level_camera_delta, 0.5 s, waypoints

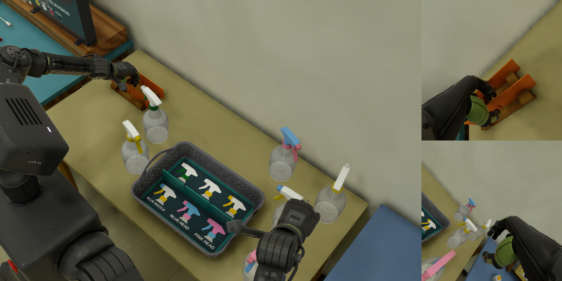R 210 961 485, 21 96 21, 42 -28 86, 36, tips 15 21 124, 24 73 126, 6 73 125, -10 40 66, -21 39 60. L -280 1256 1198, -4 99 14, -67 8 -74, 27, tips 15 -26 124, 23 -68 125, 6 -68 125, -10 -41 66, -21 -39 59. Base. Camera 1313, 2 80 60, 100 -2 0

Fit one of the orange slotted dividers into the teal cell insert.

R500500500500500500499t500500500i500500500m500500500r500500500l500500500 L500500500500500500486t500493500i500506500m500509500r500500500l500500499 B500500500
